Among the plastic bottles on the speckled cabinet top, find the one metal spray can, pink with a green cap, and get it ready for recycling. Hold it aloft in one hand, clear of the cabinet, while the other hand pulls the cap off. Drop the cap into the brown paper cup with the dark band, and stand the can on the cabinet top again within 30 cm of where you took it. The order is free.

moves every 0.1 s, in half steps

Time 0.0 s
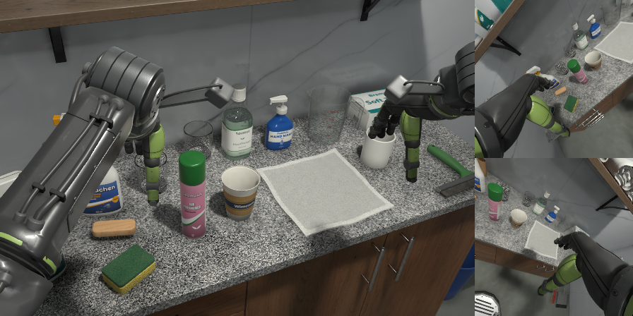C538 R568609394500600499478500598096t515488623i521606624m504606625r487607622l472604602e650574372 L472605376499600500522500403096t515512623i521394624m504394625r487393622l472396602e456580282

R504498498 L504498498t500499500i500501500m500501500r500501500l500501500
L503506500504498495500t500496501i500505501m500505500r500505500l500503502
L500520503510492490500i500506501
R501498498 L496534505515486483500t500494501i500505501m500505500r500505500
L495546506518484479500i500502500m500500501r500504500l500503502
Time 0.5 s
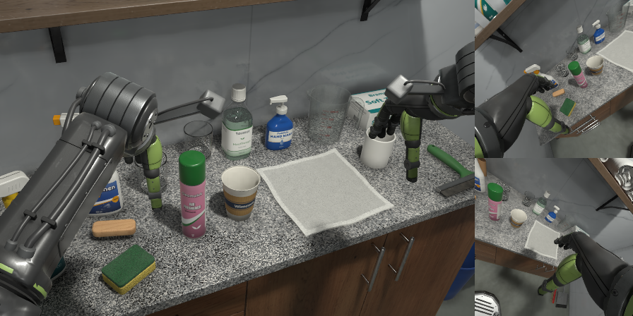C538 R568609394500600499478501598096t515488623i521606624m504606625r487607622l472604602e650574372 L472611377508599508530505405092t515506624i521401625m504399625r488399622l472399604e454586280

L497550508522484477500t500488502i500505501m500502500
L497552508522482477500t500498500i500501500m500501500
L498552509522482477500t500492502i500504501m500503500
L498552509522482477500t500505499i500498500m500502500
L498550509521484475500
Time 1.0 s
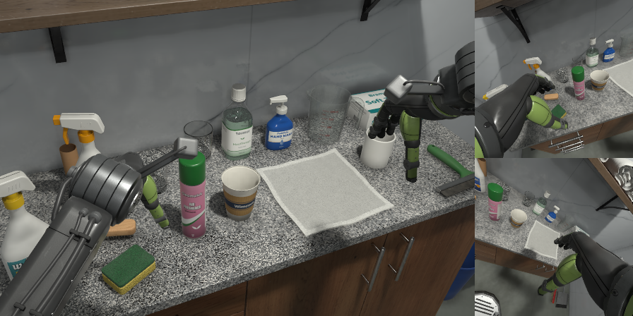C538 R568609394500600499478501598096t515488623i521606624m504606625r487607622l472604602e650574372 L471626381527591532547516413084t515501625i521403626m504401626r488401622l472401605e447607275

L498550509521484475500i500498499
L497552510522482477500
L499554512522482477500
L500552513521482475500
L500552513521482475500e515572486
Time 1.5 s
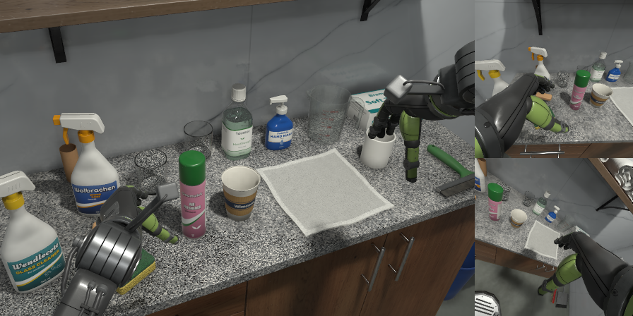C538 R568609394500600499478501598096t515488623i521606624m504606625r487607622l472604602e650574372 L470641386539574554565519426088t515505624i521402625m504402625r488401622l472401605e448633271

L501550516522482477500e518568486
L501550518522482477500e524578495
L505548521522482477500
L506548522521482475500
L507546525521482475500
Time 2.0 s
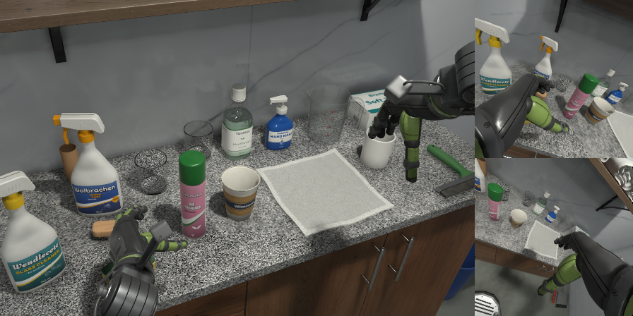C538 R568609394500600499478501598096t515488623i521606624m504606625r487607622l472604602e650574372 L470654393543551574580516442088t515505624i521402625m504402625r488401622l472401605e456656270

L507544528522482477500
L509542532522482477500
L511540533522482477500
L513536537522482477500
L514532538521482475500
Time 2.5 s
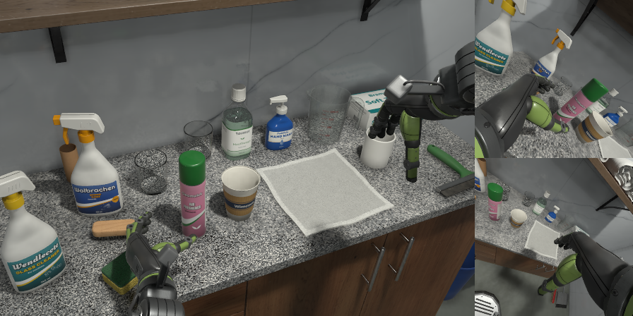C538 R568609394500600499478501598096t515488623i521606624m504606625r487607622l472604602e650574372 L473665403538524589591507459088t515505624i521402625m504402625r488401622l472401605e478685279

L515524536518484479500
L515518531515486483500
L510510517510492490500
L505502506504496495500
L501498498
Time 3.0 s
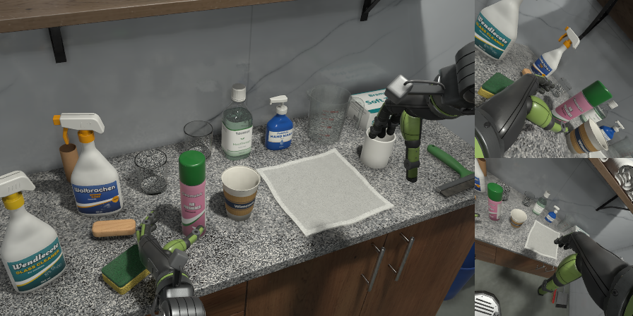C538 R568609394500600499478501598096t515488623i521606624m504606625r487607622l472604602e650574372 L475668409533512594594500467088t515505624i521402625m504402625r488401622l472401605e496695287

hold
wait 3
L502496497
hold
L502496497
hold
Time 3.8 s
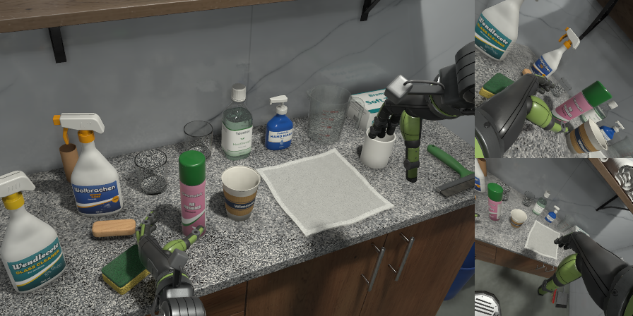C538 R568609394500600499478501598096t515488623i521606624m504606625r487607622l472604602e650574372 L475668409533512594594500467088t515505624i521402625m504402625r488401622l472401605e496695287

hold
L510500520t500493500i500506500m500507500r500507500l501504502
L518504543t500489500m500510500r500511500l501508503e511500543
L523506557t500494500i500505500m500505500r500505500l501508503
L525506561t500496500i500506500m500505500r500505500l500502501
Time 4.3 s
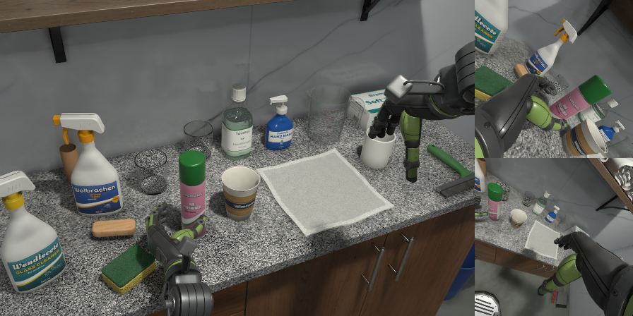C538 R568609394500600499478501598096t515488623i521606624m504606625r487607622l472604602e650574372 L478670419533512594594500467073t515496625i521408625m504409626r488409622l473408608e499695295

L524504555t500496500i500504500m500501499r500502500l500502501
L520502547t500484500i500509501m500505500
L515502536t500494500i500504500m500502500
L511500526t500503500i500499500m500501500e499494524
L508500513i500497500m500499500
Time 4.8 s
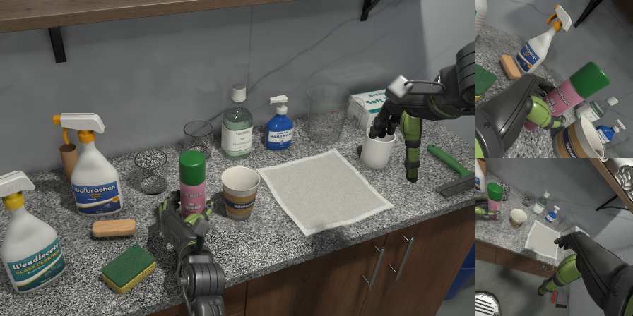C538 R568609394500600499478501598096t515488623i521606624m504606625r487607622l472604602e650574372 L482671430532512594594500467062t515491625i521414625m504413625r488412622l473410609e503694306

Lt500506500
hold
Lt500495500i500505500m500506500r500506500l500505500
Lt500489500i500510500m500512500r500512500l500511500
Li500510500m500512500r500512500l500511500
Lt500495500i500506500m500501500r499500500l500504500
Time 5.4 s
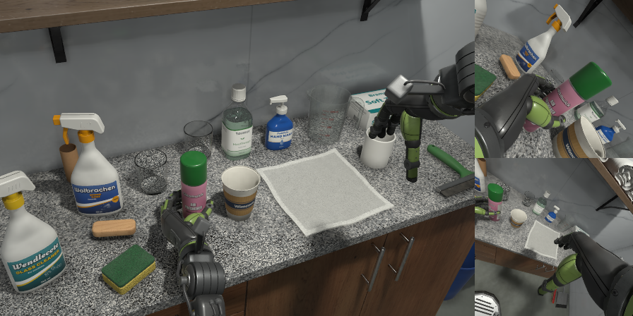C538 R568609394500600499478501598096t515488623i521606624m504606625r487607622l472604602e650574372 L482671430532512594595500467053t515488625i521420626m504420626r488420622l473420609e503694307

Lt501489498i500502499m500500499r500501500
Lt502469493i500511498m500504498r500504499
Lt504454485i499521496m500512497r501507499
Lt503456485i499524495m500513497
Lt503454483i499529493m500518496r501508499l500505500
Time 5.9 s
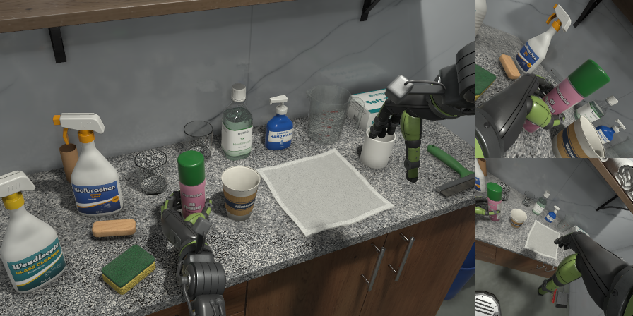C538 R568609394500600499478501598096t515488623i521606624m504606625r487607622l472604602e650574372 L483671430532512594594500467049t516484624i521420625m504419625r487419622l473420609e503694307

Lm501519496l500506500
hold
Lt502456484i500526494m501516496l500501500
Lt501460487i500522495m500514497r500506499l500501500
R498498499500500503500t500505501i500495501m500495500r500495500l500497502 L500496497t501458486i500524495
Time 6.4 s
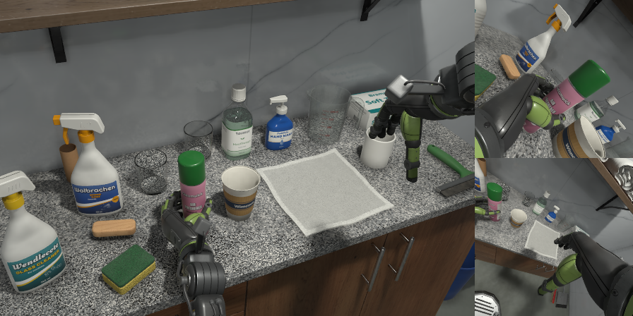C538 R568609394500600499478501598096t515488623i521606624m504606625r487607622l472604602e650574372 L483671430532512594595500467049t517485625i521421625m504421625r487421621l473424609e503694307

R481498509498500509500 L500488497t502453482i499526493m500516496r500507499
R461498523497502518500i500493501m500495500r500495500l500497502 L501480498t502452481i499527493
R441500533495504526500t500505500i500495500m500495500r500495500l500496502 L501470498r501507499
R429500539495504534500t500505501i500498500m500499500 L502464497m501517496
R424498543495504536500t500518502i500493501m500496500 L504458495499498502500
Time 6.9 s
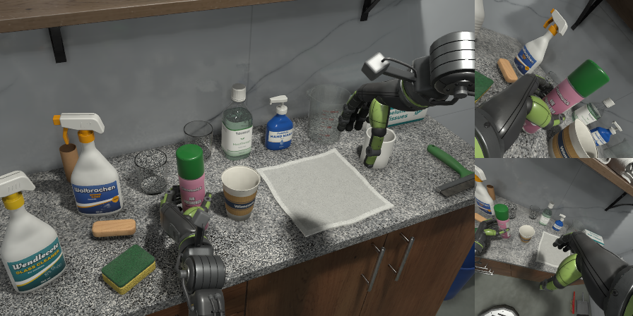C538 R553609403478597496481500598086t515497625i521597625m504599625r488598622l472598605e645578376 L482665430532513594595500468049t516485624i520421625m503421625r487421621l472424609e502693308

R422498545495504536500t500506501i500497500m500498500 L508456493
R420500545494504538500t500514501i500492501m500495500 L509458492500498503500
R420502545496504539500t500491498i500504499m500499500 L510460490500498503500
R421504543496504539500t500491499 L510464490499498502500t501452482l501501500
R419506542494504538500 L514468488
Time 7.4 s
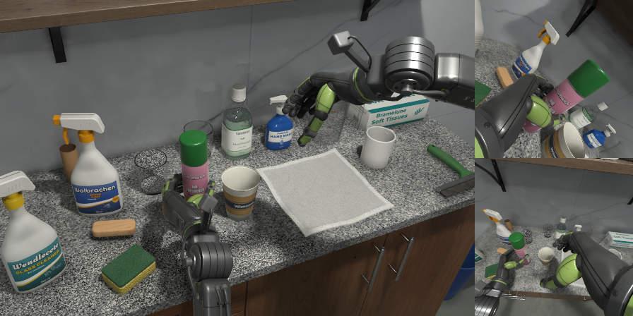C538 R529610416446584492485499599082t515499625i521596625m504596625r488598622l472598606e634587382 L484656428530514594595501470049t516485624i520421625m504421625r487421621l473424609e502692311

R418510541495504536500i500502500 L515474486499498502500
R420514538495504536500 L513476485e500498503
R427518531497504535500 L513480485e493498500
R437522525496504532500 L513484485500498500500e490498497
R449528515495504526500 L513490485e488498496
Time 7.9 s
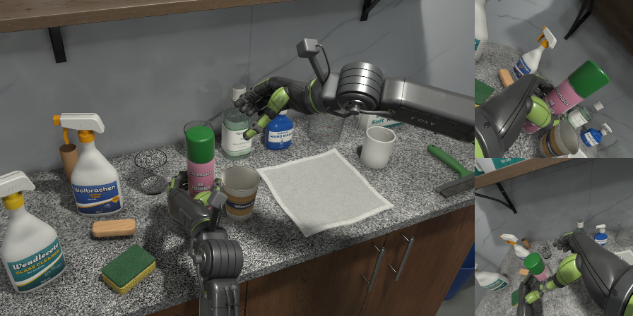C538 R508614425423563491488500599085t515497625i521597626m504596625r488598622l472598606e622599386 L488651424528515595596501471049t515485624i520421625m504421625r487420621l473424609e502692311

R464526505497504520500 L514490488e488498496
R482516501499502512500
hold
hold
hold
Lt501452481l499501500
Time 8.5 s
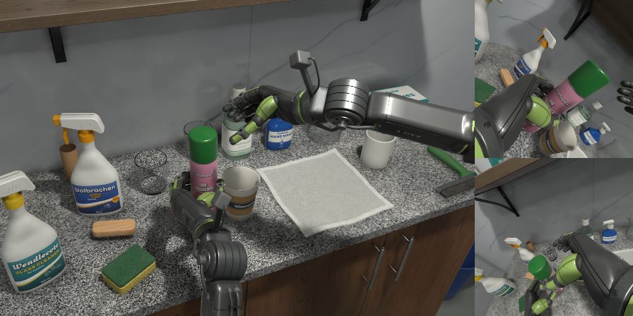C538 R503617426419557491489500599085t515497625i521597626m504596625r488598622l472598606e619604387 L489651423528515595596501471049t515485624i520421625m504421625r487420621l473424609e501692310

hold
R505496496
R505494496502500501500
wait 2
R504498498
hold
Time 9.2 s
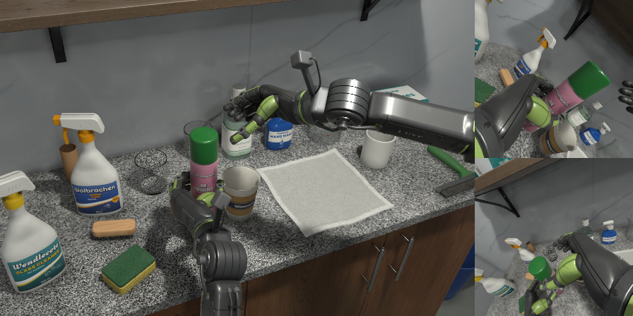C538 R504617426418557491489500599085t515497625i521597626m504596625r488598622l472598606e619604387 L489651423528515595596501471049t514485624i520421625m504421625r487420622l472424609e500692310

R498502496t500509500i500496500m500495500r500495500l501495502
R486514492499500502500l501493503
R474524491t500505500i500496500m500495500r500495500
R467528491499500502500t500502499i500496500m500495500r500495500l500496502
R464526491498500503500t500501500i500496500r500495500
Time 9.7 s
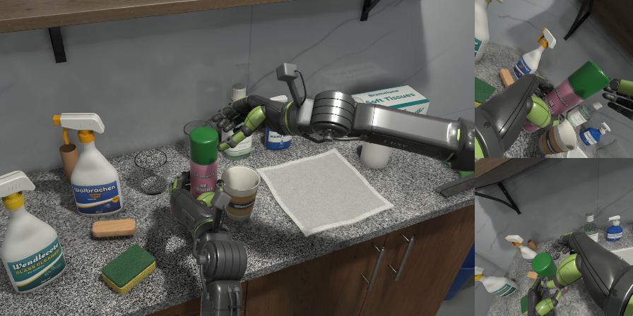C538 R497623424418556490489501599071t515505625i521591626m504590625r488591622l473591609e614607386 L489651423528515595596501471049t514485624i520421625m504421625r487420622l472424609e500692310

R469522492i500496500
R475518494t500507500i500497500m500498500
R482512494t500501500m500499500
R489508494t500507500i500496500m500498500
Rt500497500i500500499m500501500 Lt504452482i501526494l500502500
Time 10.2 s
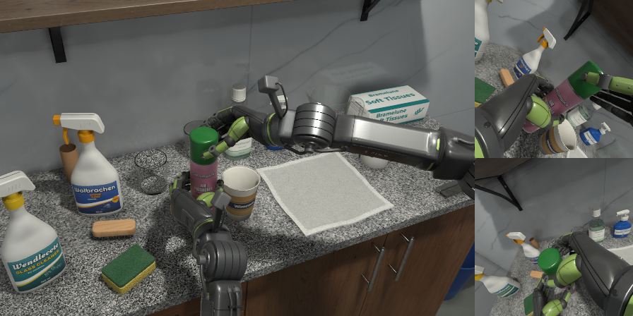C538 R491627423417556490489501599062t515510625i521586626m504587625r488588622l473589609e608610385 L489651423528515595596501471049t514485624i520421625m504421625r487420622l472424609e501692310

Ri500501500m500501500
Ri500502500m500501500
Rt500510500i500488501m500489500r500489500l500491500
Rt500510500i500488500m500488500r500488500l500490500
Rt500510500i500489500m500488500r500488500l500490500
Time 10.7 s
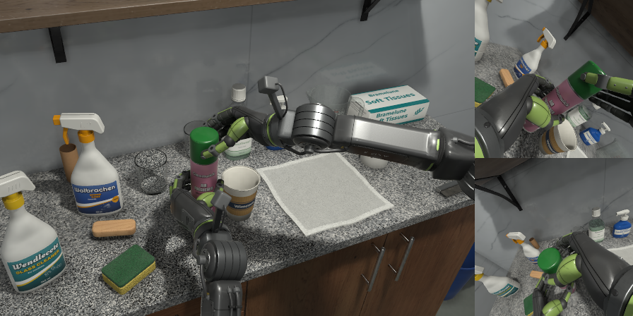C538 R491627423417556490489501599052t515512625i521579626m504580626r488578622l473580610e608610385 L489651423528515595596501471049t514485624i521422625m504421625r487420622l472424609e501692310

Rt500504499i500500499m500500499r500497500l500498499
Rt502524495i500491498m500496498
Rt504542487i499481496m500491497
Rt504546484i499476495m500487497r500495499
Rt504546483i499471493m500483496r500492498l500499500
Ri500470493m501481496l500495500
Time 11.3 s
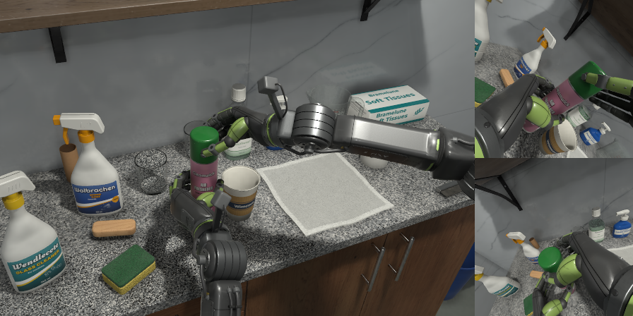C538 R491627423418556490489501599049t516516624i521581625m504581625r487577621l473579609e607610385 L489651423528515595596501471049t514485624i521421625m504421625r487420622l472424609e500692310

hold
Rt504543485i499472494m501483497r501493499
R503494500t504546483i499472493m500483496
R503490500t504547482
R502484497i499472493
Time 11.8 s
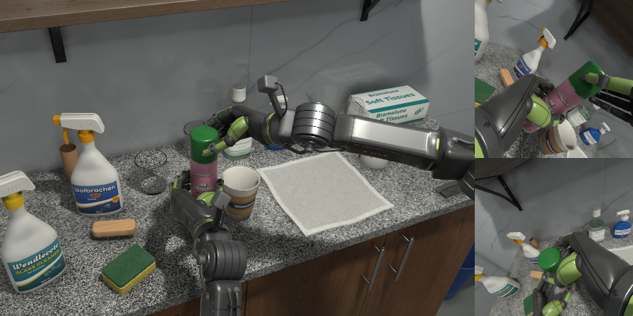C538 R491627424418556490489501599049t516515624i521579625m504580625r487575621l473574609e607609385 L489651423528515595596501471049t515485624i521421625m504421625r487420622l472424609e500692310

R502478497
R504472498
R505466496 Lt503452481r500507499l501502500
R505460496 L501508498497498500500
R507466498 L502500497
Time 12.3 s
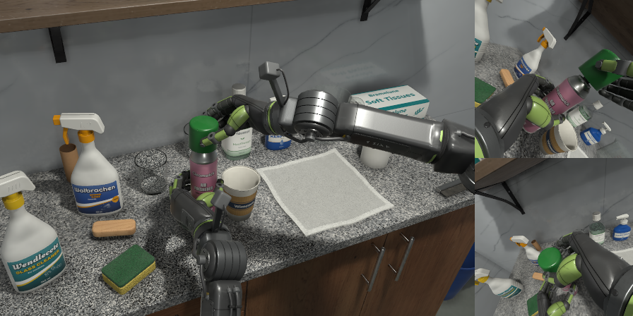C538 R491620423417555490489501599049t516515624i520580625m503580625r487575621l473574609e607606384 L488651423528516595596502472049t516485624i522421625m504421625r487420621l473424609e501692310

R506470499
R504472498
R502480497
hold
R504496498
